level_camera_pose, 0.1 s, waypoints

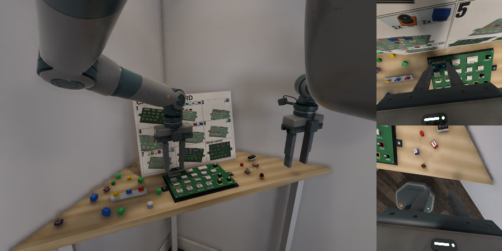R 370 354 645, 0 100 0, 93 0 36, 60. L -53 400 688, 0 100 0, 93 0 35, 45. Base. Camera 449, 0 32 95, 100 0 0
R593588411500600500593500536060 L487600422500600500593500535045 B500500500

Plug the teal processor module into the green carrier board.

R593588411500600499594500534060 L487603422500600500594500535035
